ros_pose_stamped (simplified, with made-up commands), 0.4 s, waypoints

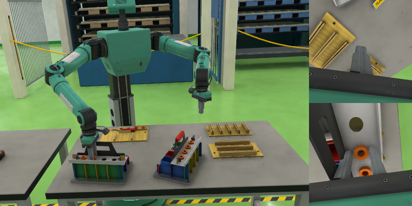R 675 -485 122, 0 1 -100, 79 -61 -1, 34. L 741 134 230, -1 -2 -100, -100 -7 1, 0. Base. Camera 1870 -775 815, -83 45 -34, 49 87 -5
right_pose: {position: {x: 0.6748, y: -0.4846, z: 0.1219}, orientation: {x: -0.897, y: -0.442, z: -0.003, w: 0.004}}
right_gripper: {position: 0.0341}
left_pose: {position: {x: 0.7409, y: 0.1343, z: 0.2305}, orientation: {x: 0.730, y: -0.683, z: 0.005, w: 0.009}}
left_gripper: {position: 0.0000}
base: {forward: 0.0000, left: 0.0000, turn_left: 0.000}

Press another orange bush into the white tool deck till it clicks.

right_pose: {position: {x: 0.6706, y: -0.4828, z: 0.2068}, orientation: {x: -0.895, y: -0.446, z: -0.004, w: 0.004}}
left_pose: {position: {x: 0.7404, y: 0.1343, z: 0.2310}, orientation: {x: 0.731, y: -0.683, z: 0.005, w: 0.009}}
